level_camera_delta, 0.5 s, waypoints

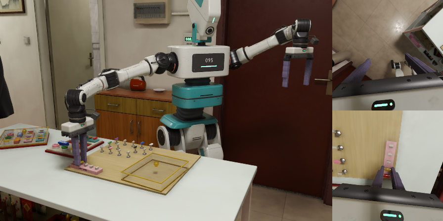R -341 496 1120, 0 100 0, -49 0 -87, 25. L 605 225 1389, 0 100 0, -90 0 -44, 128. Base. Camera 538, 0 25 97, 100 0 0

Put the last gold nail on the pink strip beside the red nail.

R501504500500500500515 L500500499 B500500500
